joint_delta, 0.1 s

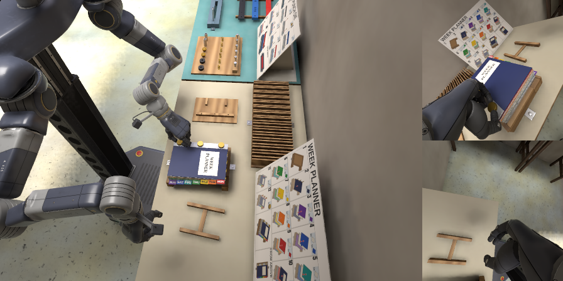R joints 73 74 -80 94 73 -102 127, 443 -365 187, 20 54 -82, -28 -77 -57, 29, tips 14 25 124, 23 68 126, 7 69 125, -10 40 66, -22 39 59. L joints 21 35 -89 108 3 -86 61, 387 -38 90, 0 -2 -100, -97 25 -1, 9, tips 17 -29 106, 18 -64 108, 7 -43 74, -10 -40 66, -22 -39 59. Torso joints 629. Base. Camera 694 -528 956, -19 52 -84, 96 28 -5

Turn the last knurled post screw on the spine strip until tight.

R499500500501500500502499t500500500i500500500m500500500r500500499l500500500 L414489553470452404607499t500501500i500501500m500500500r500500500l501500499 B500500500
